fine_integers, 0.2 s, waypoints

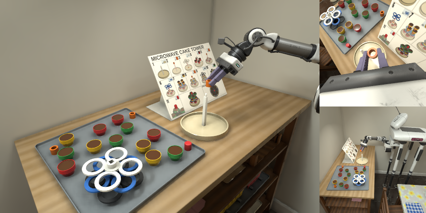R 654 -40 186, 37 60 -71, 85 -53 0, 26. Base. Camera 179 615 482, 69 -56 -46, -65 -76 -4
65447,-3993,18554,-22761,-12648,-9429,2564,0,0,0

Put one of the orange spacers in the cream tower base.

64436,-1881,18255,-22773,-12628,-9414,2074,-5,-8,1
